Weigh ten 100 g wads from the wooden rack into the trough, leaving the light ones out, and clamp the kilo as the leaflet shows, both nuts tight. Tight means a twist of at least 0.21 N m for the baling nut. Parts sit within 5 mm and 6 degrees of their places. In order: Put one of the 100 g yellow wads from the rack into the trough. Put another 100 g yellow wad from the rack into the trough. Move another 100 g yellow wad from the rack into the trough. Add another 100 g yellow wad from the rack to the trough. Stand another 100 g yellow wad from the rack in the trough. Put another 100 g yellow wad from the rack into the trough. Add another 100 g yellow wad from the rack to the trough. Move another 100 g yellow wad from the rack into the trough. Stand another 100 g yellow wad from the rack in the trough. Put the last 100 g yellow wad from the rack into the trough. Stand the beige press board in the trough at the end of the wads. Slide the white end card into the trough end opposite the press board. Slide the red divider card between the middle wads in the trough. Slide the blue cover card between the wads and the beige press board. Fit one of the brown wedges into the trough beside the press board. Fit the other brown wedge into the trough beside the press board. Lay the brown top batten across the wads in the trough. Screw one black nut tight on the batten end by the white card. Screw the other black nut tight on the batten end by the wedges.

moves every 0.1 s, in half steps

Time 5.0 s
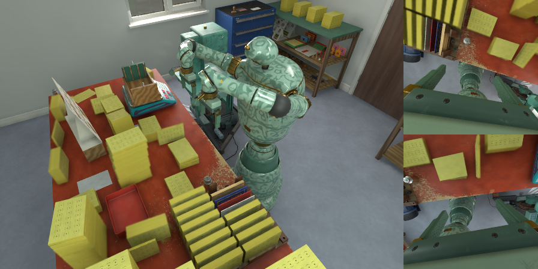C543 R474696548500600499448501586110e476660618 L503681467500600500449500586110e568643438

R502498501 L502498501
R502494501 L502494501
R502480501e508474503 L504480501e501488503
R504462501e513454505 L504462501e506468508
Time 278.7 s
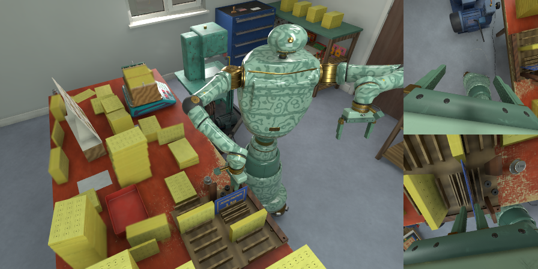C543 R529744418500600500456500590019e484662468 L653691440500597476400500500110e717644488

R505572498
R504574499
R502552501
R499526502
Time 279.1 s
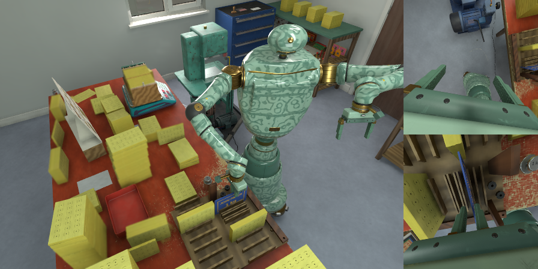C543 R529758418500600501456499590019e487670466 L653691439500597476400500500110e717644488

R500508500
hold
R502500501500500500481
hold
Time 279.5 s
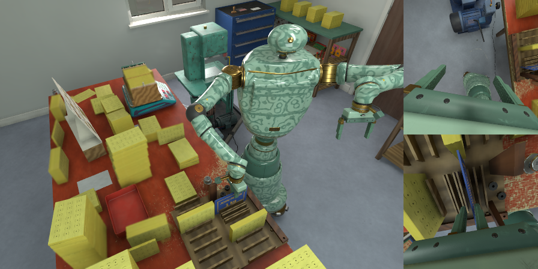C543 R529759417500600500456500590010e487670466 L653691440500597476400500500110e717644488

hold
hold
hold
hold
R500494500
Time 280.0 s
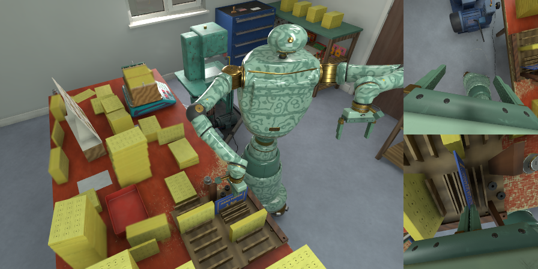C543 R529759418499600501456499590002e488670466 L653691440500597476400500500110e717644488

R500472500
R500446500
R500428500
R500418500
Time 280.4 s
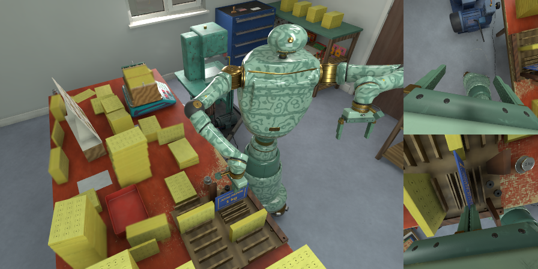C543 R529749418500600500456500590002e485665467 L653691440500597476400500500110e717644488

R500404500
R499394502
R499390504e490438516
R499392510500498500500e493436519
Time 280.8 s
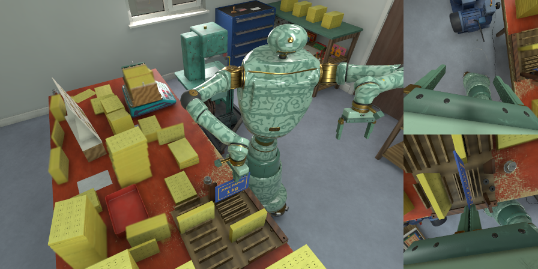C543 R529731418500600500456500590002e483653470 L653691440500597476400500500110e717644488

R498400531499488502500e481446530
R495410551499476504500
R492416565499470504500
R492420571499468504500
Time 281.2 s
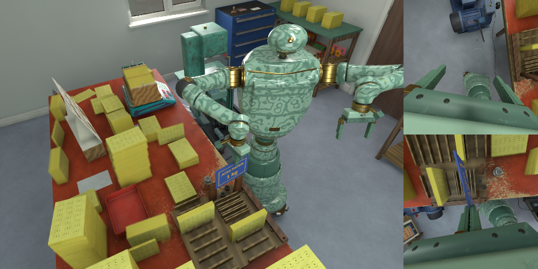C543 R529710425499600497446502584002e477643478 L653691440500597476400500500110e717644488

R493420574498468506500
R493420576500466506500
R493422576501466504500
R495428570499470504500
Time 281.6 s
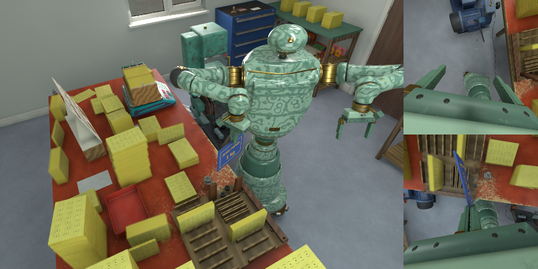C543 R527691443497600494425501566002e471637489 L653691440500597476400500500110e717644488

R497454546499482504500
R499484516501492503500
hold
hold
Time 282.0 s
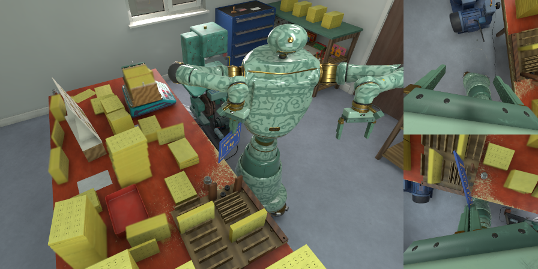C543 R527685449496600493419501559002e470635493 L653691440500597476400500500110e717644488

hold
hold
R499498502 B500499498
B499495494
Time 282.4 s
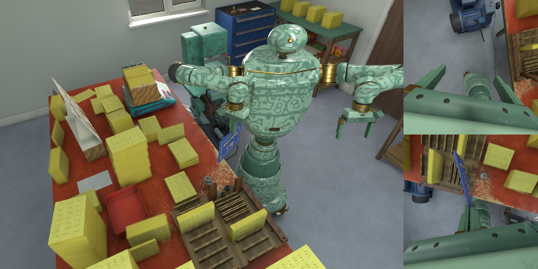C543 R527685449496600493419500559002e469634493 L653690440500597476400500500110e716644488

B497490487
B496484480
B495479473
B493474466
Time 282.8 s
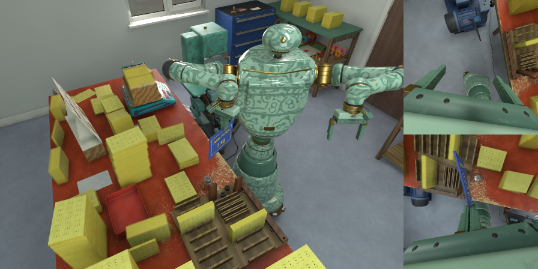C543 R515685454495600494423500564002e460634502 L641691438498597476400500506110e707644483

B491470460
B490466455
B489461450
B488458445
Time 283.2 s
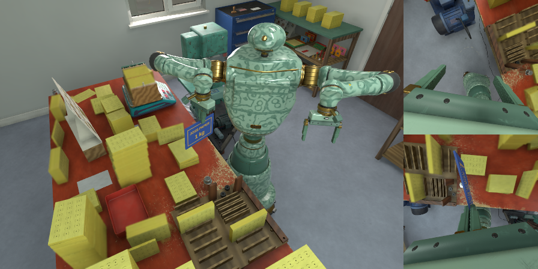C543 R490685470494600494432500573002e442634525 L612691437495597476402500519110e683644473

B487456441
B486453439
B485451437
B484450435
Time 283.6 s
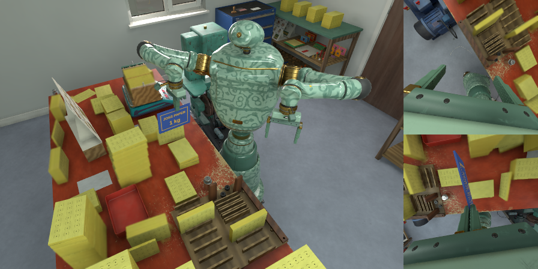C543 R458685497493600496447500585002e421635559 L572691442491597478407500537110e649644464

B484450434
B485450434
B485451435
B485452437
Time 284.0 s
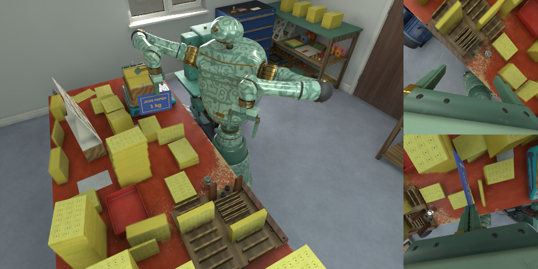C543 R433685527493600497462500593002e407635601 L536691454487597480415500553110e611644462

B486454439
B487456442
B488460447
B489463452
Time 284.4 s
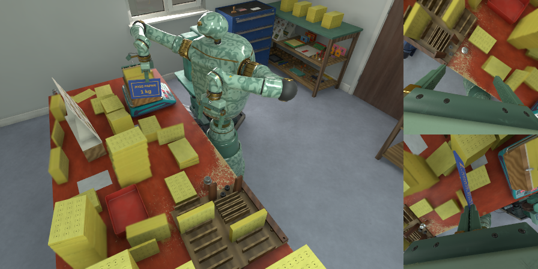C543 R414685563492600498479501598002e401635639 L502690472484597482426500567110e578644466

B491466457
B492471462
B493476468
B495481475
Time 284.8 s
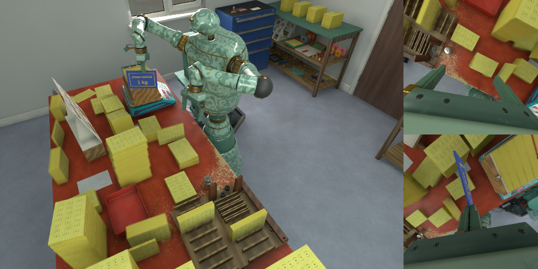C543 R404685592492600499493501600002e401635664 L479690490482597484435500576110e557644473

B497486482
B498491489
hold
hold
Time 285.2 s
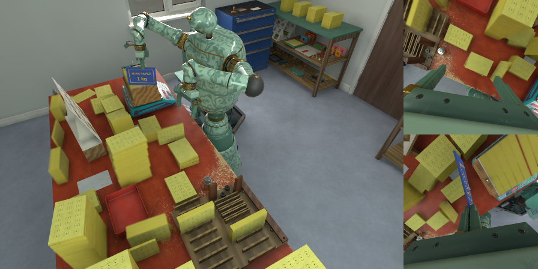C543 R401685600492600499497501600002e401635672 L473690495481597485438500579110e550644475

hold
hold
hold
hold
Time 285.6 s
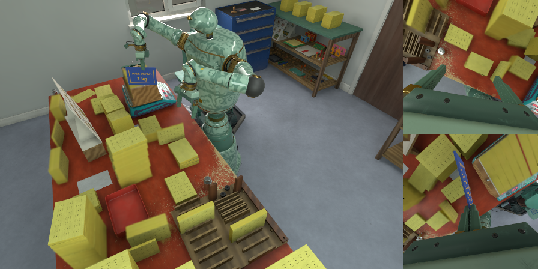C543 R402685600492600499496500600002e401634672 L473691495481597485438500579110e550644475

hold
R498498506
R483500543500494500500
R467502584501490498500
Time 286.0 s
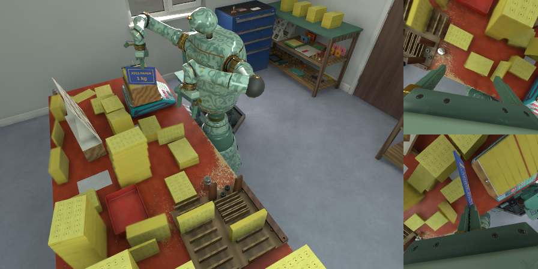C543 R400685603492600499495500600002e402637676 L473691494481597485438500579110e550644475

R460502603501488496500
R458502604501488496500
R458502602503488499500
R459502600503488499500
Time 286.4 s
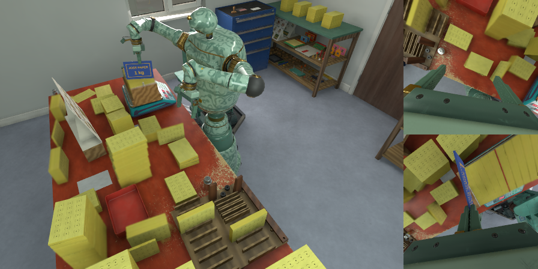C543 R391686625495600498486501599002e409650694 L473691495481597485438500579110e550644475

R457500601503488499500
R457500599503488499500
R464502587504490499500
R471502572504492499500
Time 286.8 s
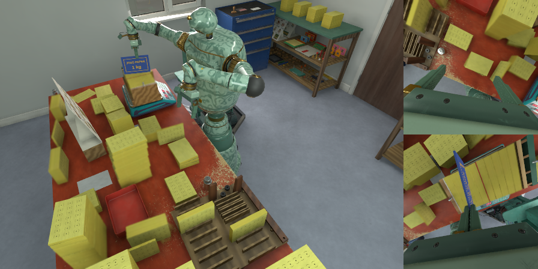C543 R383686646496600498477501597002e417662704 L473690495481597485438500579110e550644475

R473500565503492499500
R468500576503490499500
R460500592503488499500
R458502602503488499500
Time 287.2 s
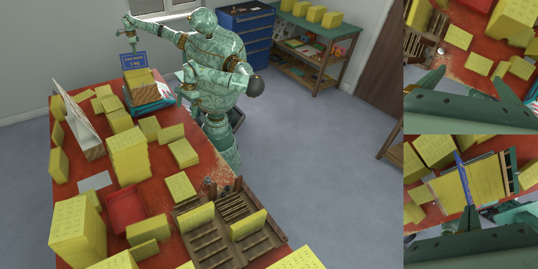C543 R376686663498600499470500595002e422666708 L473691495481597485438500579110e550644475

R458502604503488499500e526494517 Le500502500
R457502601503488499500e517490512
R458502598503488499500e508492507
R466512579e505498504
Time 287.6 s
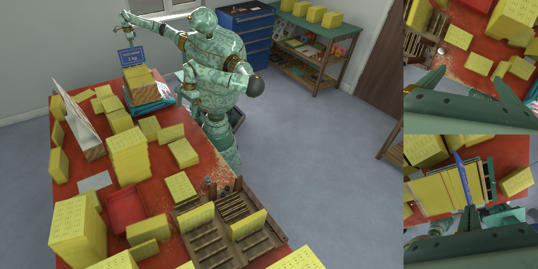C543 R367687684500600499461501592002e426665711 L473690495481597485438500579110e550644475

R476524557502498501500e508504507
R482532540e507506505
R484534533e508506507
R490524522e505504504
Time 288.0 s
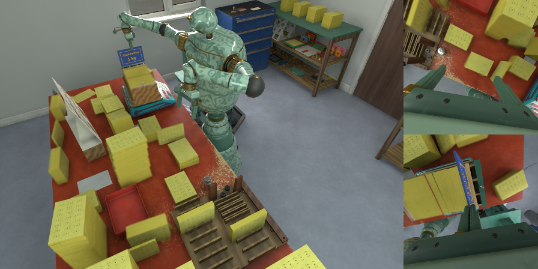C543 R362694694500600500460500592002e427666712 L473691495481597485438500579110e550644475

Re503500503
hold
hold
R502502494 L521516482499516497460
